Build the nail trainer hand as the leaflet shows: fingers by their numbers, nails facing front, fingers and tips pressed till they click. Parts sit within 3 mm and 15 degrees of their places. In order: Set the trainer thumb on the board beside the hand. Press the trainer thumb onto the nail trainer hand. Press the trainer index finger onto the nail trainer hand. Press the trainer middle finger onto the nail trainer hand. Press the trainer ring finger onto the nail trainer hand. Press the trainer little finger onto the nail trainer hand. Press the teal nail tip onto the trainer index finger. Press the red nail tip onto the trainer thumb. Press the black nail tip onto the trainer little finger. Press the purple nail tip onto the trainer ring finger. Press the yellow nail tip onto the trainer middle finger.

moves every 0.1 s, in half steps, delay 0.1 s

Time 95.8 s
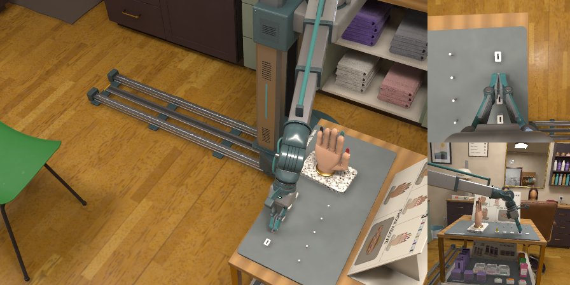C548 R525835462479591464414500551001e543780506

R514436515502522494500
R527422528502536490500
R536418540505548486500
R543416550505556486500
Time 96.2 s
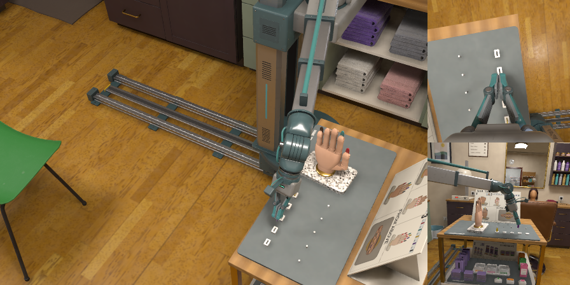C548 R528824465477592468423503564001e546770507

R547418555506560487500
R549422559508562489500
R551426560509562491500
R552430561507562493500
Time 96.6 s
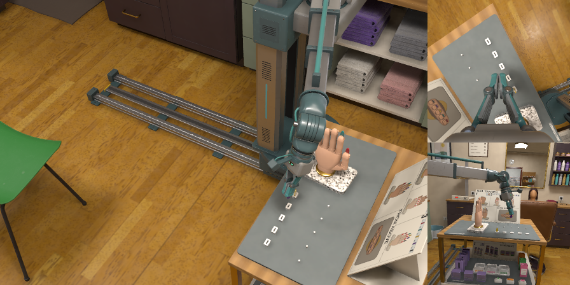C548 R536809475475595480451506587001e554756510

R553434564508564496500
R555436568508564499500
R556440571507564500500
R557444572508562503500
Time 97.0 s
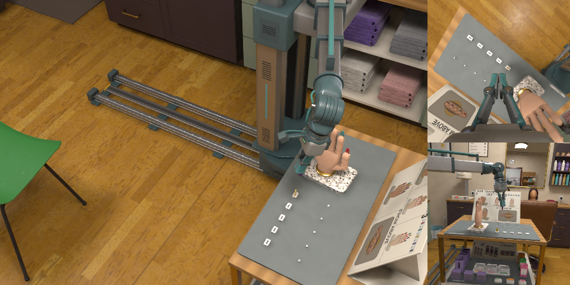C548 R546797487473596494488502599001e564744514

R559448573508562506500
R559450576507562507500
R563454578506562512500
R563458581507562515500
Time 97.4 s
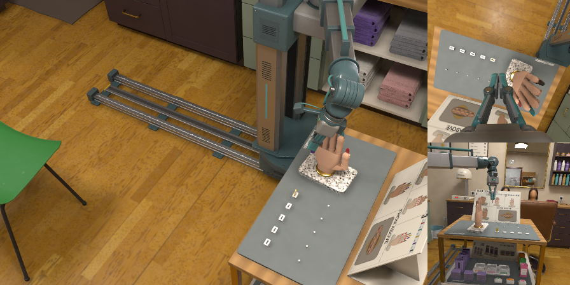C548 R556788500470595509526499596001e574736519

R563464581509558516500
R556478573507546515500
R545494561505532511500
R532504542
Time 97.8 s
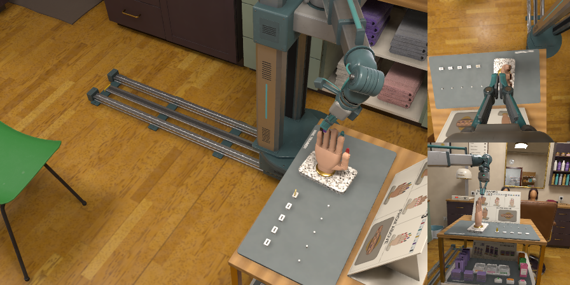C548 R567782514466591523556500583001e585732525

R519510525502508501500
R509508511
hold
hold
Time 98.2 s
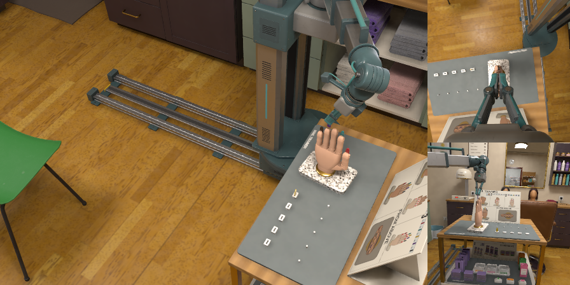C548 R570783518466591526561500580001e589734528

hold
R500502500
R500504500
R500508500
R500510500
R500512500
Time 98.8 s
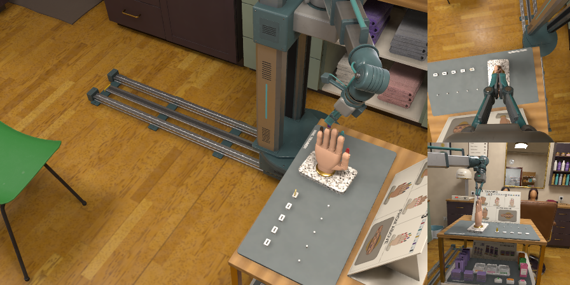C548 R570784518466591526561500580001e589735528

R500512500
R500514500
R500514500
R500514500
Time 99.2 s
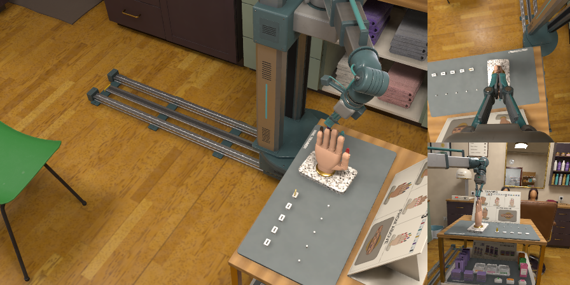C548 R570786518466591526561500580001e589736528

R498516499
R498518499
R498520499
hold
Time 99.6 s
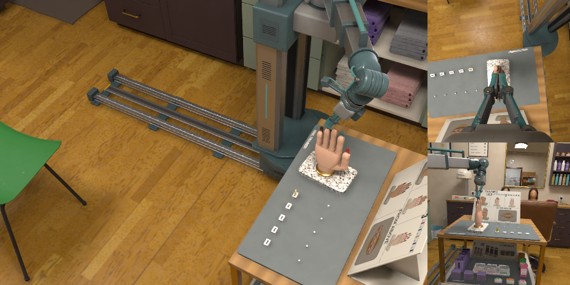C548 R570788518466591526561500580001e589738528

hold
hold
R500506500
R500502500500500500510
R500500500500500500508
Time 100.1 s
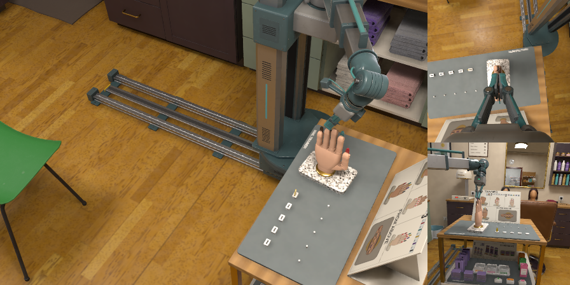C548 R570789518466591526561500580001e589739528

hold
hold
R500496500
R502486497
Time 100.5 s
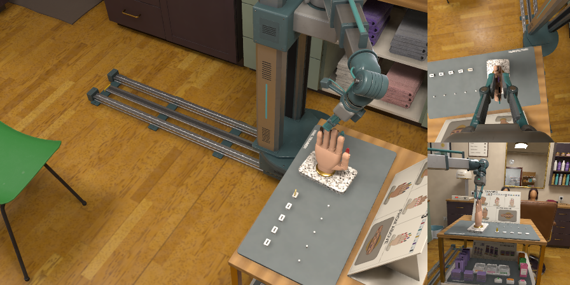C548 R570789518466591526561500580014e589739529

R506472492
R506460487494502501500
R500456478490510500503
R478474465481526499500
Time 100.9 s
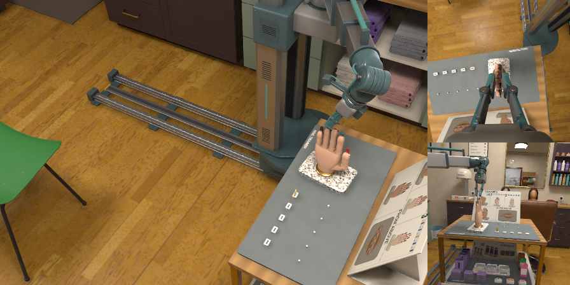C548 R571784517466591524561501579014e590735528

R454502453472542498500
R439530448469554495500
R435548450469560495500
R440562453472564495500
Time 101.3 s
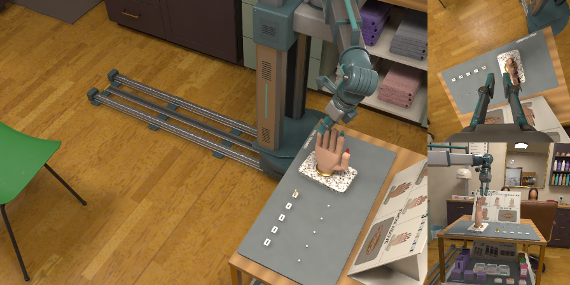C548 R563784509473595518579511560017e582732524

R443570455473564493500
R447576461476564493500
R449580464477564491500
R457586467480564491500
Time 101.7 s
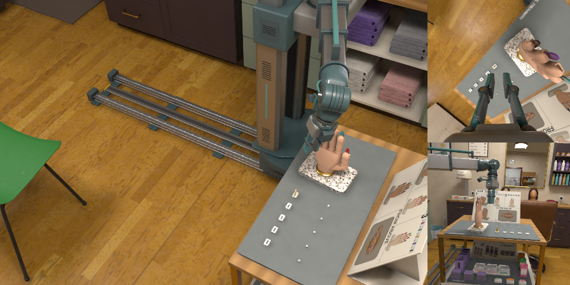C548 R553797501483598511596514522017e568741520

R460590470480564491500
R465594473482564490500
R472598478484564489500
R479602481486564488500
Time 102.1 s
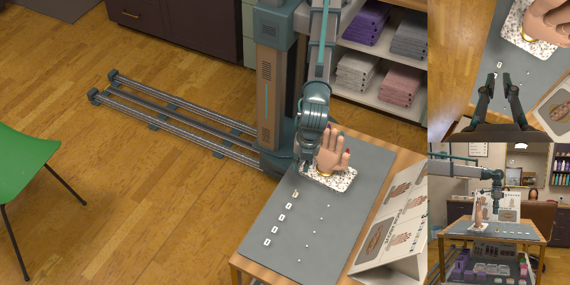C548 R546813496492600505598509481017e557753518

R484602484489560488500
R490594490494542491500
R495582497496524495500
R500560500
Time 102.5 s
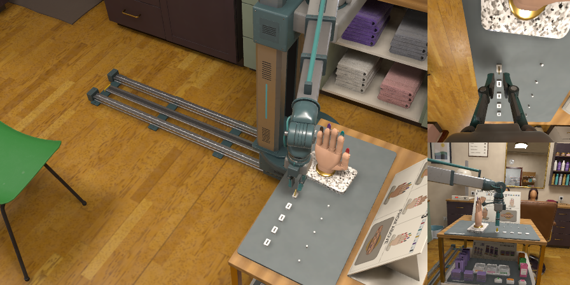C548 R544831493500600500587501451017e550769517

R502538501
R500518500
hold
hold
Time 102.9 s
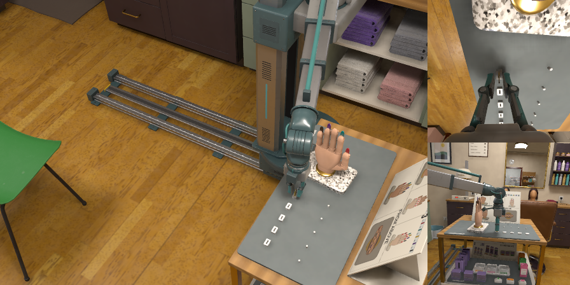C548 R544838493500600500586500449017e550776517

hold
R502502501
R503502502500500500483
hold
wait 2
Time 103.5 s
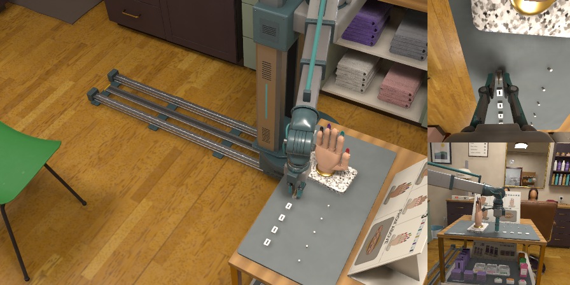C548 R544838493500600500586500449013e550776517

hold
hold
R500498500
R500486500
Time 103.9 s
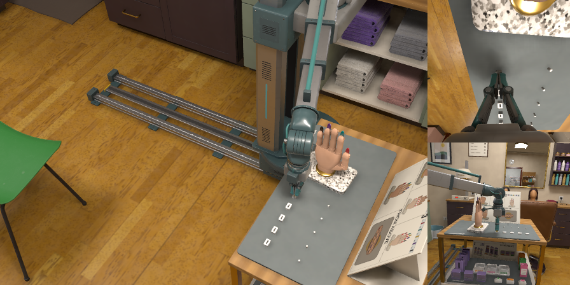C548 R544838493500600500586500449001e550776517

R500470500
R500450500
R501432498500502500500
R504418501500510500500
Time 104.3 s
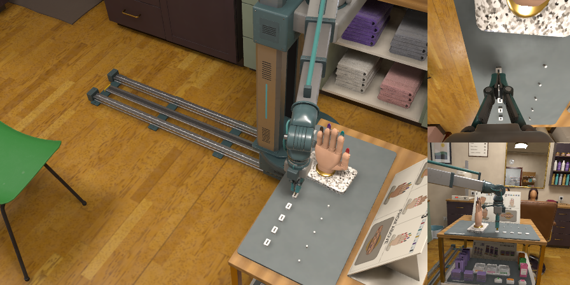C548 R544832493500600500586500449001e550772518

R509408501497520500500
R517404504496536499500
R523400506494550501500
R529402511494560498500
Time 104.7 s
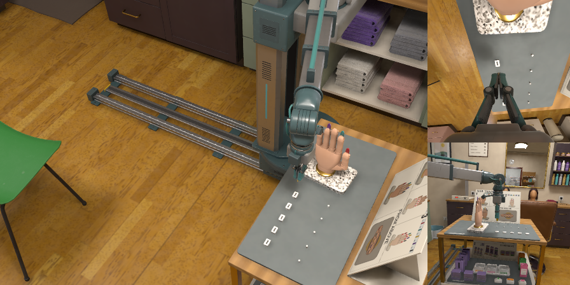C548 R546815494500600498577499437001e552759519

R531408515494564498500
R535414517495566497500
R536420518497566498500
R538426522498566496500
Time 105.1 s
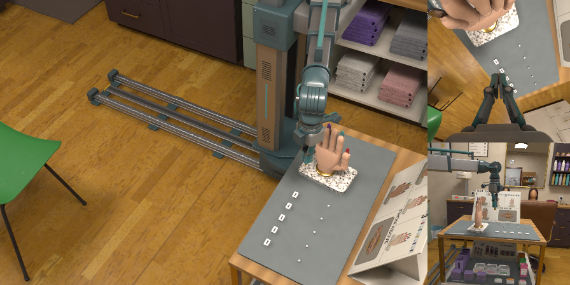C548 R552799496499600495547496412001e557744523

R539432525498568496500
R541438529499570494500
R543446533501570496500
R545454537503568495500
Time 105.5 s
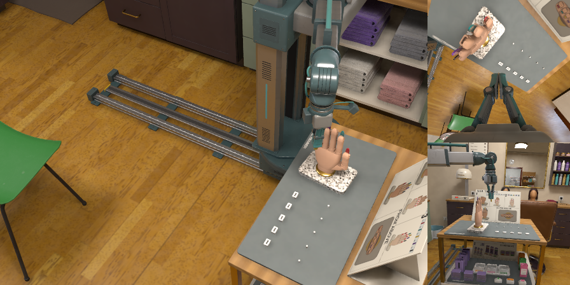C548 R559787501499600494507494400001e563734528

R544460538503568495500
R547470540503570495500
R549478544505568496500
R547492545507560497500
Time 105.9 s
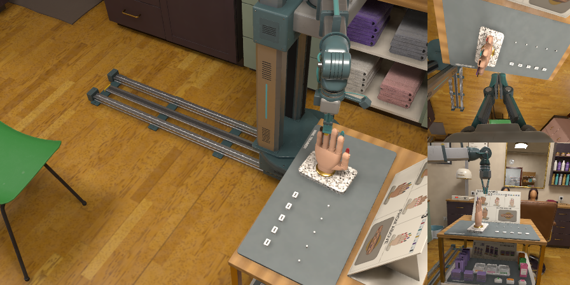C548 R567780508500600496465496406001e570727534

R540502540507548497500
R528512529506530499500
R516514519503516500500
R508512510
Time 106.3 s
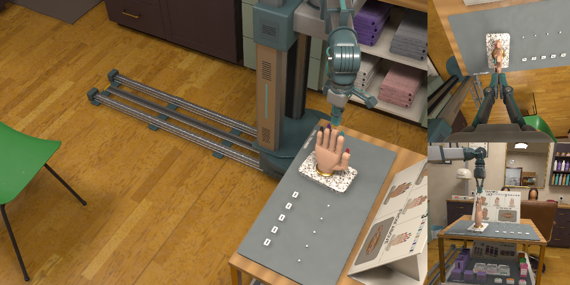C548 R573780514500600500441500419001e576727539

hold
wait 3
R501502498
R502504497
R504508498
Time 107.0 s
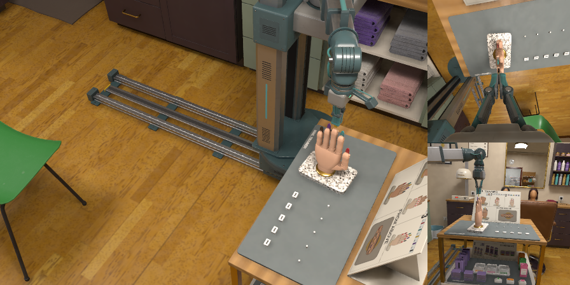C548 R574782515500600500440500420001e576728540

R501512498
R500514500
R500514500
R500514500
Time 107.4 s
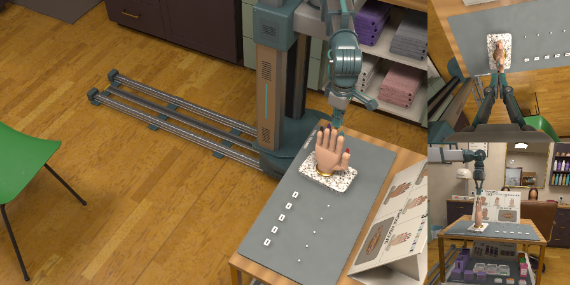C548 R574783515500600500440500420001e577730540

R500514500
R500514500
R501516498
R501520498
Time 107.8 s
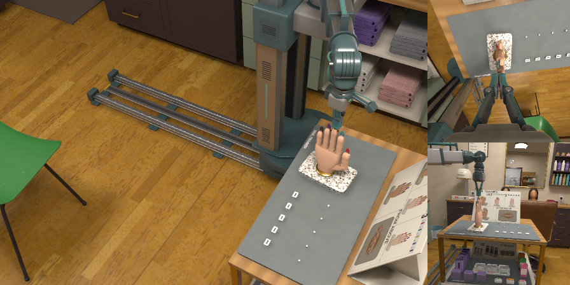C548 R575785515500600500440500420001e577731540

hold
R498514499
hold
hold
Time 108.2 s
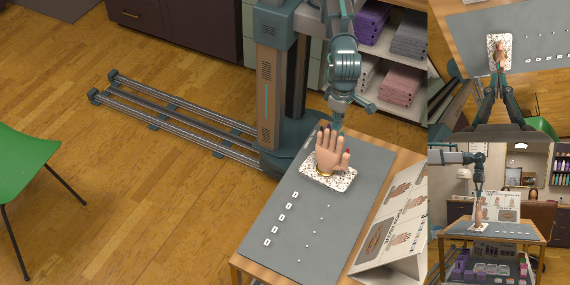C548 R575787515500600500440500420001e577733540

R501504498
R501502498500500500510
R501500498500500500508
hold
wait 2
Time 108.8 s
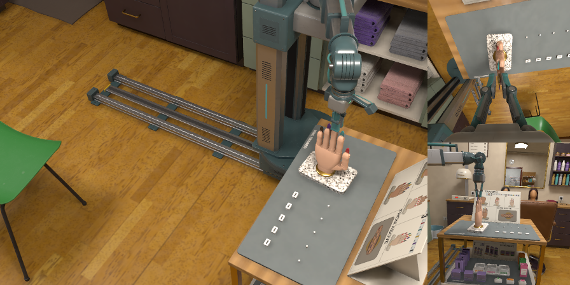C548 R575787515500600500440500420016e577733540

hold
R499498502
R499488502
R500472500
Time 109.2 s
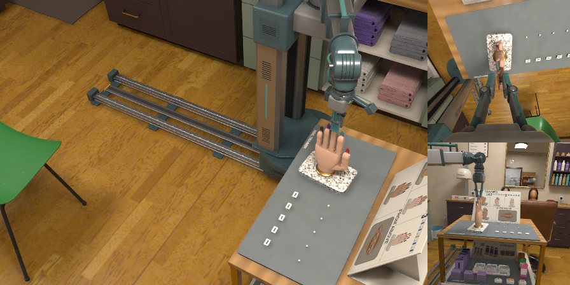C548 R575787515500600500440500420014e577733540

R500452500498500499500
R500436500497500500526
R500416500503500500500
R500400500507500500500
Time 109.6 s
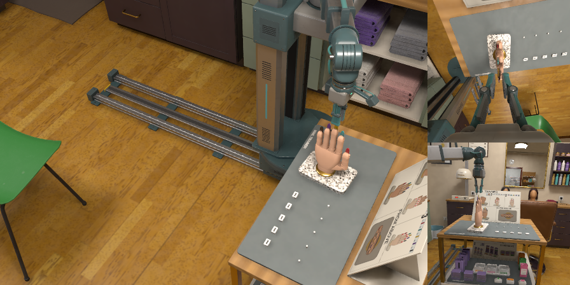C548 R575778515500600499440499420014e577726540

R501406498506500499500
R500424500
R500450500498500499500
R500470500497500500500
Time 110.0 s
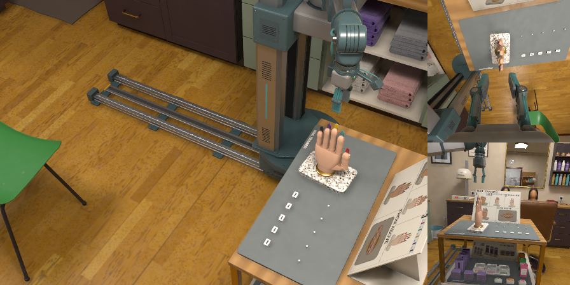C548 R575762515500600501440501420040e577713538

R500486500
hold
hold
hold
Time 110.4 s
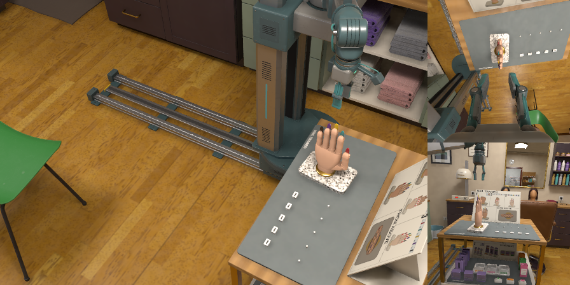C548 R575759515500600500440500420040e577709539

hold
hold
hold
hold
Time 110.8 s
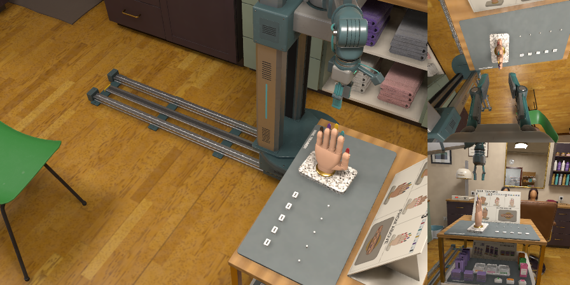C548 R575759515500600500440500420040e577709539

hold
hold
hold
hold
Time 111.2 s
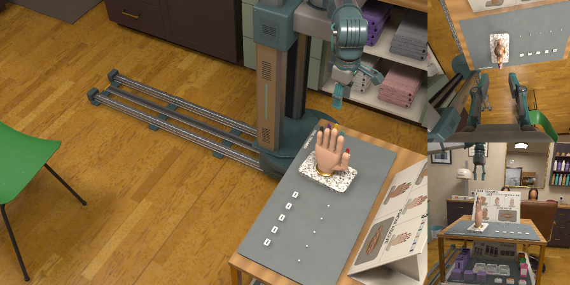C548 R575759515500600500440500420040e577709539

done
